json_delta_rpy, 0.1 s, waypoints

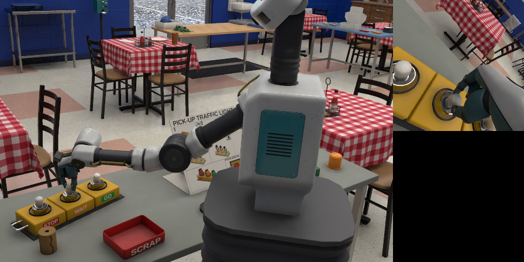R 675 -263 98, 1 0 -100, 87 -50 0, 10, tips 9 29 125, 18 62 126, 7 45 70, -10 42 62, -21 41 56. Base. Camera 20 985 854, 16 -92 -37, -98 -18 4

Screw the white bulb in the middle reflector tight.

{"arm": {"position": {"x": -1.0, "y": -0.2, "z": -0.1}, "rotation": {"roll": -0.1, "pitch": 0.0, "yaw": 0.0}, "grip": 0.00, "thumb": {"thumb_x": 7.0, "thumb_y": 0.0, "thumb_z": 0.0}, "index": {"index_x": -3.0, "index_y": 2.0, "index_z": 0.0}, "middle": {"middle_x": 0.0, "middle_y": -0.1, "middle_z": -0.9}, "ring": {"ring_x": -0.1, "ring_y": 0.0, "ring_z": 0.2}, "little": {"little_x": 0.4, "little_y": 0.0, "little_z": 0.0}}, "base": {"forward": -0.5, "left": -0.5, "turn_left": 0.0}}
